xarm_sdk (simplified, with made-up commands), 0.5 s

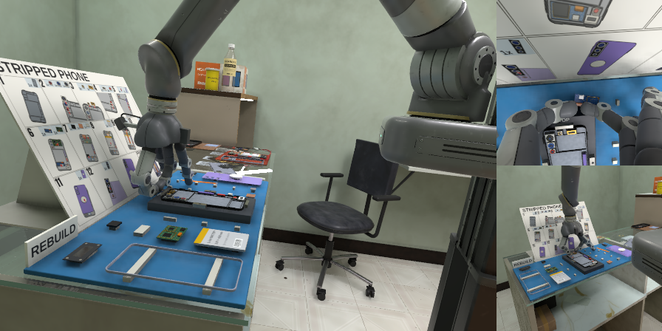R 605 202 21, 7 -4 -100, 14 -99 5, 4, tips 0 -15 158, 30 114 166, 0 12 160, -30 109 169. Base. Camera 192 749 240, 34 -92 -21, -93 -37 10
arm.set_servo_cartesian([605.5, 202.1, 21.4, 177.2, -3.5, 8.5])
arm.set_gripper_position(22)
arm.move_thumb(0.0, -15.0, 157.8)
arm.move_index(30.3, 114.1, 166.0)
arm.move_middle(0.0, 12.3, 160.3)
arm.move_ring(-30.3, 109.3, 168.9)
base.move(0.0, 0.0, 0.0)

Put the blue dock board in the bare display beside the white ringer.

arm.set_servo_cartesian([571.2, 197.6, 50.8, 177.2, -3.6, 12.7])
arm.set_gripper_position(0)
arm.move_thumb(0.0, -11.9, 156.2)
arm.move_index(30.3, 114.5, 165.8)
arm.move_middle(0.0, 8.3, 158.0)
arm.move_ring(-30.3, 107.0, 170.2)
base.move(0.1, 0.0, 0.0)
